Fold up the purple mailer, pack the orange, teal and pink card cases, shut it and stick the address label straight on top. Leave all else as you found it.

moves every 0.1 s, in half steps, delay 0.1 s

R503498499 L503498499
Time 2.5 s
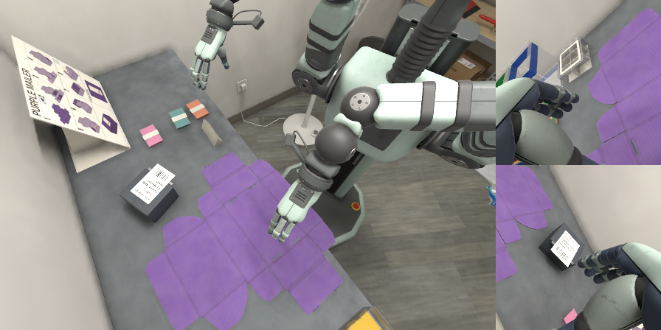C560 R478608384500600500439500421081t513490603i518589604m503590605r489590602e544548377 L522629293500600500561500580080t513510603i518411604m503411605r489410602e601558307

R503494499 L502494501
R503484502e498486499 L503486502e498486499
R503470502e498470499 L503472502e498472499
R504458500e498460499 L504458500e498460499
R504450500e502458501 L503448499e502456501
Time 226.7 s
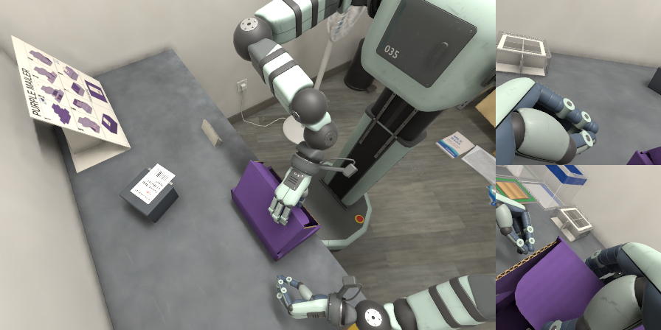C560 R528640299505597475430486430050t513508605i518570605m504570605r489566602e504582383 L521664262448544574582500558000t511464603i518458605m503459605r489458602e606593260

R518516521487502513500t500506499m500496499 L454510554500522500500
R516516520487500513500t500505500m500498500r500499500 L467506555499516502500
R515516517488500511500t500504500 L485502550497510501500
R510512514492502509500t500506500i499492499m500497500 L500500545498506499500
R507508511495502504500 L505498534500504500500
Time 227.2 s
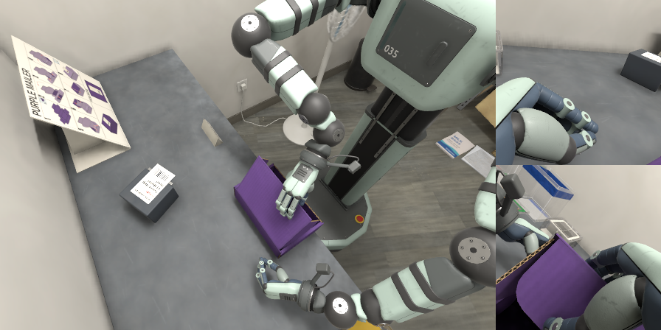C560 R531644303492593463433468434044t513511605i518568606m504567605r489565602e503579383 L511667275462546580590500543000t511464603i518458605m503459605r489458602e596598267

Rt499504500i499494500 L504498517
Rt499502500i500496500m500498500
Rt499501500m500499500
Rt499500500i500497500
hold
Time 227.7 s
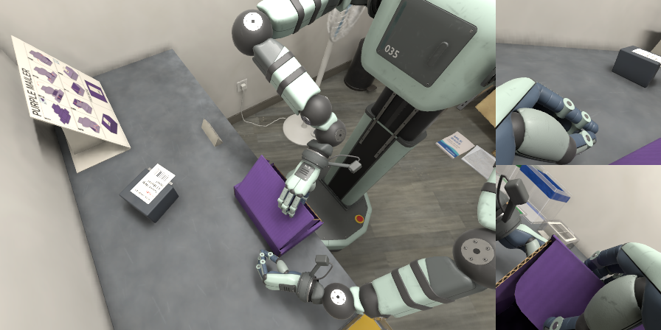C560 R532644304491592461433466434043t513511605i518567606m504566605r489565602e504578382 L512667278463545581591500542000t511464603i518458605m503459605r489458602e596597267

Rt499500500
Ri499498500 L501496506
hold
Rt499500500 L501496503
hold
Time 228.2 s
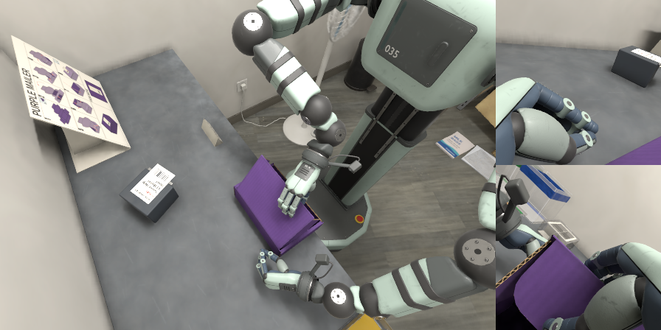C560 R532644304491592462433466434045t513510605i517567606m504566605r489565602e504578382 L512666278463545581591500542000t511464603i518458605m503459605r489458602e596597266

hold
R506504506497500505500 L503498507
R511510512492502509500 L505498510500502500500
R516512515491502511500 L509498513
R518514516490502512500m500499500 L510496514500502500500
R518516516487502513500r500501500 L509496513i499503499e508498495
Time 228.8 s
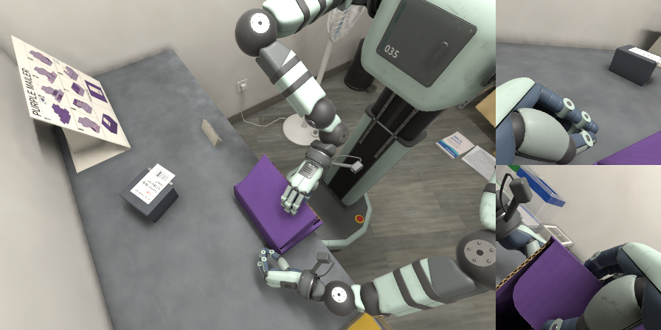C560 R534647306484588456435457438046t513509605i517567606m504567605r489565602e507574375 L513666280463545581591500541000t511464603i518458605m503459605r489458602e596596265

R516520515485502516500 L507498511500502500500
R516524515484502518500
R516526512481502519500 L503498507
R514526511482500517500 L501498506
R512522510489500514500
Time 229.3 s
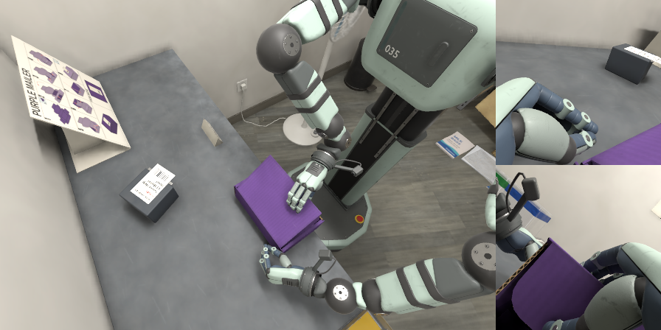C560 R538653308470577443443438447047t512508605i517567606m504567606r489566602e519576361 L514666281464545582592500540000t511464603i518458605m503459605r489458602e598596265

R511516509497500505500
R509512508503500495500 Li500502499
R509510508510500488500
R509508508516500482500
R507506507520500480500
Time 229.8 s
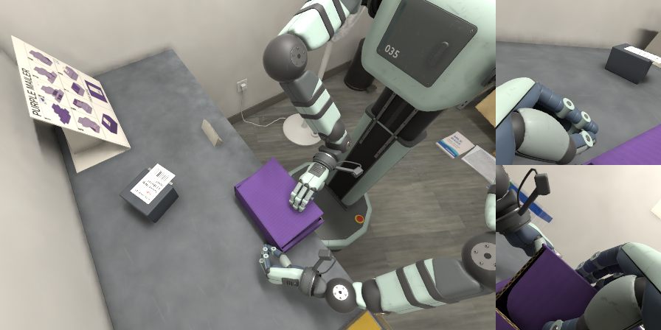C560 R540656310474581447440444444047t512508605i517567606m504568606r489567602e519578362 L514666281464545582592500540000t511464603i518458605m503459605r489458602e597596265

R506506506522500476500
R506508506523500474500
R506508506523498474500
R502510504522498476500t500500499i501504500m500501500r500504500
R501512503517500480500m500502499e481558568
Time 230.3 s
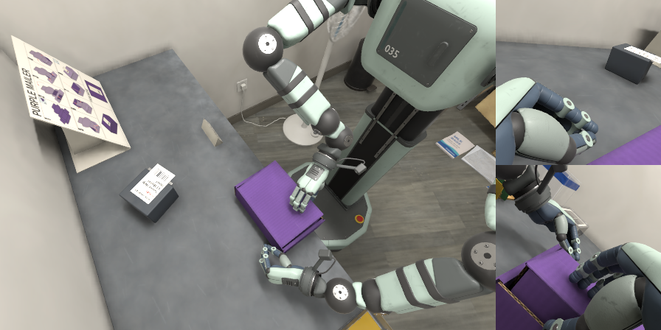C560 R542659311492593464431469435045t512510605i517565606m504569606r489566602e510583374 L514666281464545582592500540000t511464603i518458605m503459605r489458602e598596265

R501516503515500484500t500499500i500505500e494556555
R501518503514500485500m499502499e503546540
R499516502510500488500e509534527
R498512503508500491500m499500500e506524516
R498508503e505512508
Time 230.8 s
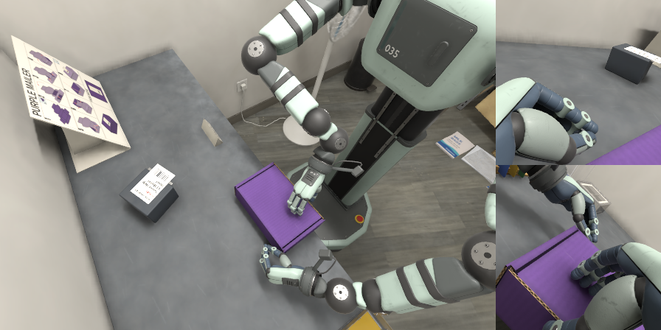C560 R543663312506597477428488432050t512509605i517570606m503571604r489571602e508596388 L514666281464545582592500540000t511464603i518458605m503459605r489458602e598596265

Rm500499501r500501501e503502502
hold
R501504503
Rm500499501
hold
R501504506497500501500m500499501 L499492497
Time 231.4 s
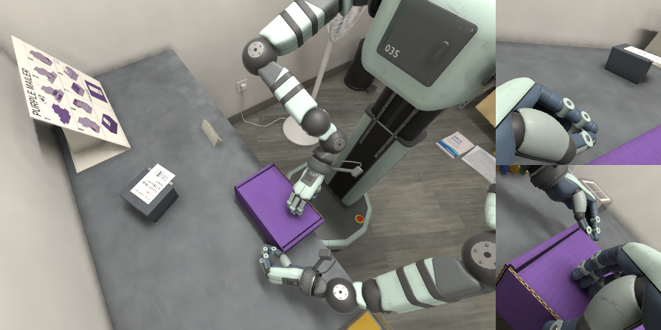C560 R543663312506597477428488432050t512509605i517570606m503571605r490570602e509598389 L514666281464545582592500540000t511464603i518458605m503459605r489458602e598596265

R502502511491500506500 L498480492
R504500517487500513500m499498501 L499470487
R503496521484498518500 L501464484
R501496524480498520500m500498500 L506462483498498499500
R493500529479500522500m500500499r500499499 L516462482498490499500
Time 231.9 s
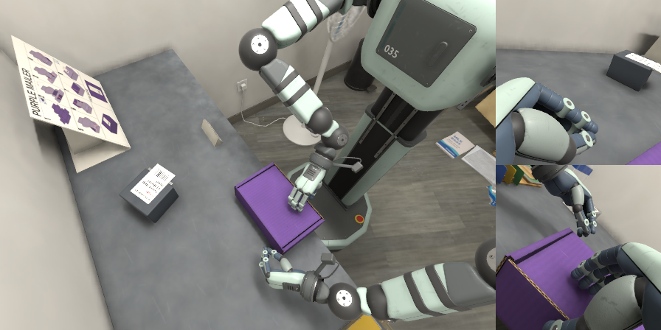C560 R543662315496594467431474433049t512509605i517570606m503570606r489571603e507587380 L514660278464545582592500540000t511464603i518458605m503459605r489458602e598591262

R486506534477502526500 L526460481500482500500
R481512538476504527500 L532460480500472500500
R482512531479504522500 L536460480498464499500
R485508519487502513500 L538462481498460499500
R487502506494500506500 L536464485498462499500
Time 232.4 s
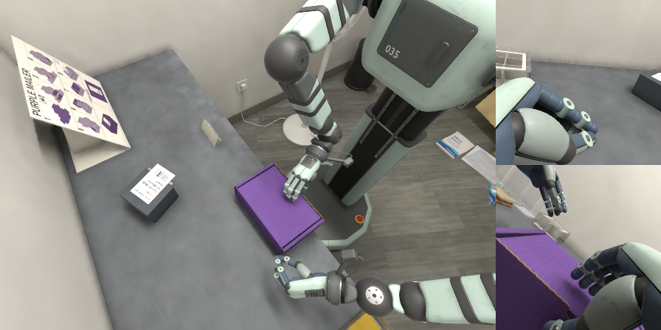C560 R538664322476583449438447442049t512509605i517570606m503570605r490570602e521578360 L521650271446546570579500561000t511464603i518458605m503459605r489458602e609579255

R485502498498500503500 L533468485498464499500
R483502494 L524476489500472500500
R480500490 L516486494500484500500
R479498489 L507490497499492502500
R480500490 L502496501
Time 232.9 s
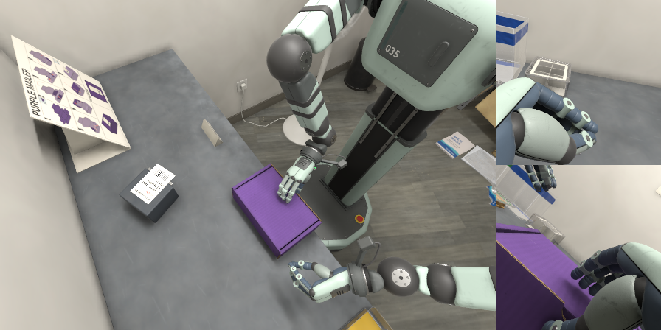C560 R533664319475582448439445443050t513508605i517570606m503570605r490570602e522577359 L527644267430547554561500579000t511464603i518458605m503459605r489458602e620573252

R484500492 L501498503500500500500
R485500493499500502500 L501498503i499503499
R490498496 Lm500500499
Rt500501499
hold
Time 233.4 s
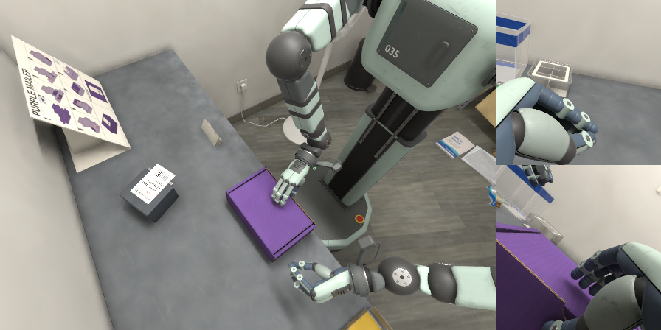C560 R529664317474581448440444443050t513508605i517570606m503570605r490570602e521576359 L527644267430547554561500579000t511464603i518458605m503459605r489458602e620573252

Lt500499499i500503499
hold
R504494505t500501500i500498499m500497500r500496500
R511482512t500501501i500495500m500493500r500493500
R512470515498500499500i500492500m500490500r500490500
R509464513498502496500i500490500r500495500
R497464505495508485500i500495500m500495500r500495500
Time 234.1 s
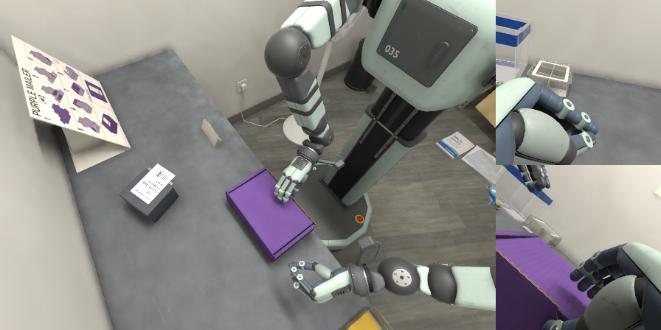C560 R531660319475581447439444444042t513509605i517565606m503562605r490563602e520573360 L527644267430547554561500579000t511465602i518459605m503459605r489458602e620573252

R479464496491518466500i500494500m500496500r500496500
R461466490484526450500t500511499i500495499m500497499
R452470486480532442500t500501500i501498500m500499500r500500501
R445474489476534440500t500503500i501499500r500499500
R438478494475536439500t500502500
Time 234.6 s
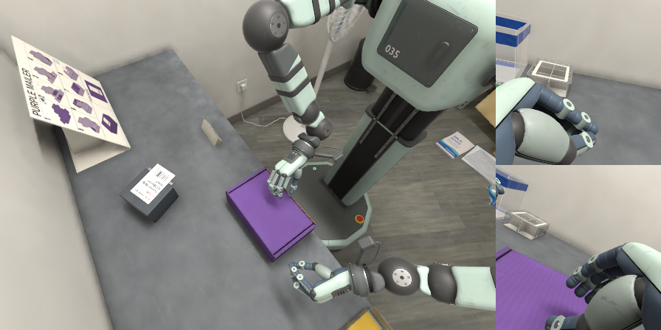C560 R525652317492581442415464462030t513515605i517557605m503557605r490558602e508567372 L527644267430547554561500579000t511465602i518459605m503459605r489458602e620573252

R431486497474536441500t500506500r500499500
R426494501473534442500t500507500
R424498504471534444500t500506499i499497499m500498499
R423500510470536446500t502520494i499489497m501494498
R421504516470538446500t500502500i500501500m501500500
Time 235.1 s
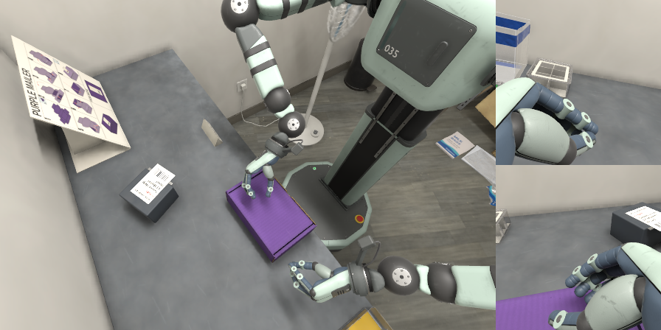C560 R507649315511563423401513497025t513519605i518557605m503558605r490558602e496577403 L527644267430547554561500579000t511465602i518459605m503459605r489458602e620573252

R421504521472536447500m500501501
R421506528474536448500
R421512535474534451500
R419516541472534451500
R419520546472534451500
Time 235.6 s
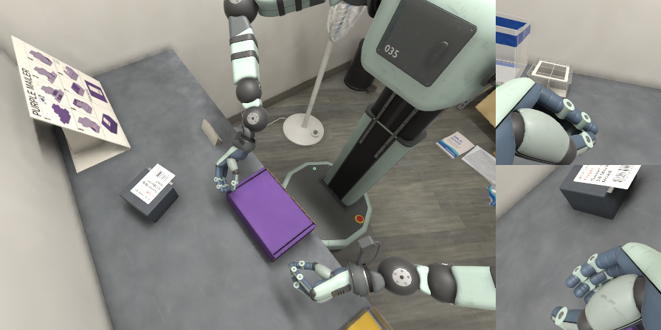C560 R486650320506537407422560519023t513522604i518557605m503557605r490558602e497582420 L527644267430547554561500579000t511465602i518459605m503459605r489458602e620573252

R416524554473534452500
R414528561473534452500
R416530565475532453500
R421528566477528457500
R429526564480526464500
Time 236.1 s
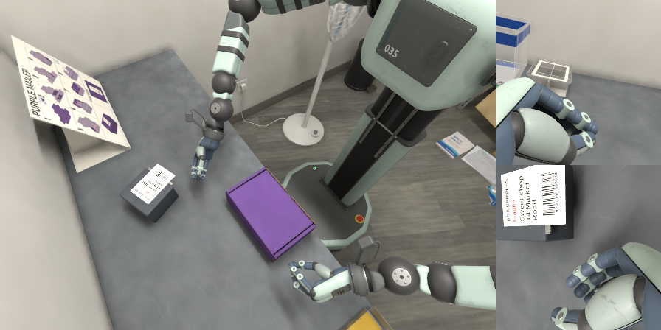C560 R460657336484513402468593517023t513522605i518558605m503557605r490558602e500586431 L527644267430547554561500579000t511465602i518459605m503459605r489458602e620573252

R439522559484522469500
R450518549486518474500
R455514545488516478500
R464512539491512480500
R471508531494510484500
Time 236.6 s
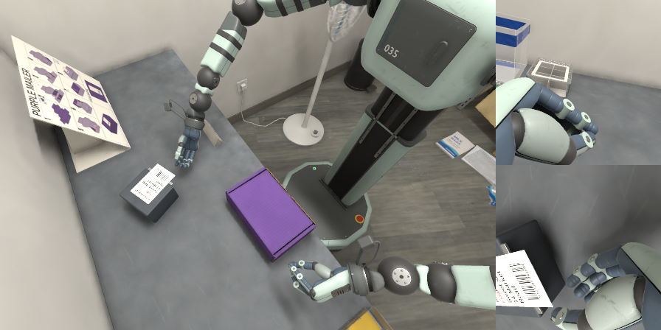C560 R445663349470506405494599508023t513522605i518558605m503557605r490558602e501589432 L527644267430547554561500579000t511465602i518459605m503459605r489458602e620573252

R482506522496506491500
R494502510498502496500
hold
hold
hold
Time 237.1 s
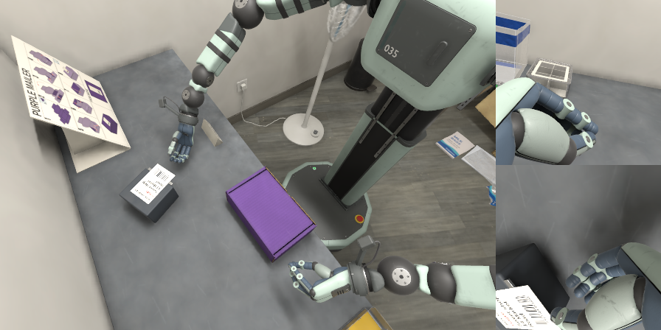C560 R440664354466505406502600505023t513522605i518558605m503557605r490558602e502591431 L527644267430547554561500579000t511465602i518459605m503459605r489458602e620573252

hold
hold
R504496498
hold
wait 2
R497500493
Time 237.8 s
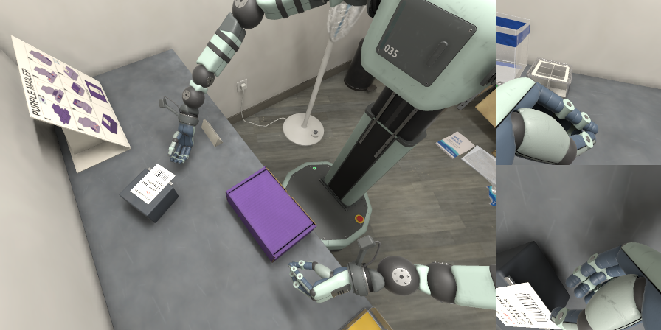C560 R440664353466505406502600505023t513522605i518558605m503557605r490558602e501590431 L527644267430547554561500579000t511465602i518459605m503459605r489458602e620573252

R493502481
R489502472
R487502473
R490500475500498500500
R494498480
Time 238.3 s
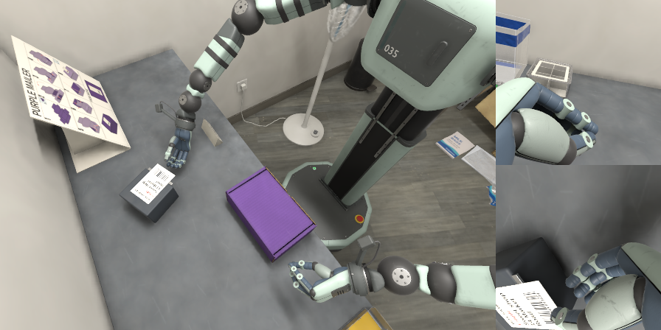C560 R437665347466505406502600505023t513522605i518558605m503557605r490558602e501592422 L527644267430547554561500579000t511465602i518459605m503459605r489458602e620573252

R496498481
R496498483
R497498486
R498498489
hold
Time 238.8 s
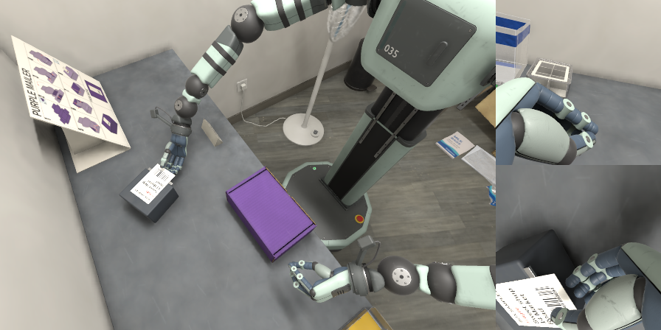C560 R436665343467505406502600505023t513522605i518558605m503557605r490558602e501593417 L527644267430547554561500579000t511465602i518459605m503459605r489458602e620573252

R503498499
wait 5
R503498502
hold
hold
hold
Rt500504500i500497500m500496500r500496500
Rt500505500i500495500m500495500r500495500
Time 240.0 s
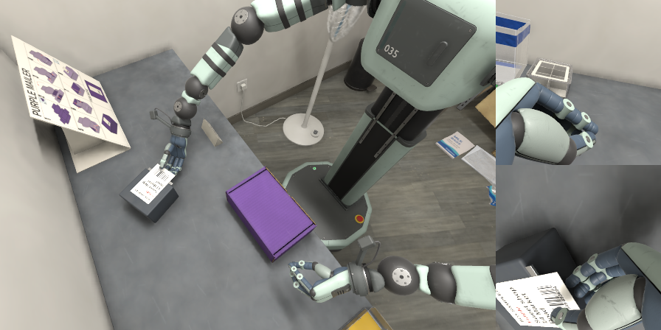C560 R436665342467505406502600505023t513522605i518558605m503557605r490558602e501593417 L527644267430547554561500579000t511465602i518459605m503459605r489458602e620573252

Rt500505500m500495500r500495500
Rt500505500i500495500m500495500r500494500
Rt500505500i500495500m500495500r500495500
Ri500495500m500495500r500494500
Rt500505500i500495500m500494500r500494500
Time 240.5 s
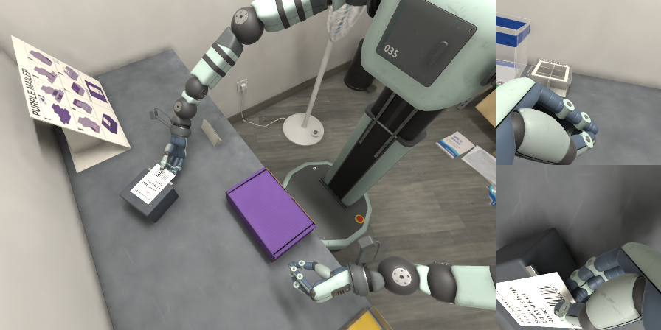C560 R436665342467505406502600505008t513529605i518550605m503549605r490550602e501594417 L527644267430547554561500579000t511465602i518459605m503459605r489458602e620573252

Rt500505500i500495500m500494500r500494500
Rt500505500i500495500m500495500r500495500
Rt500504500i500495500m500498500
Rt500505498i499498499m500499499r500495500
Rt501509496i499496498m500497498
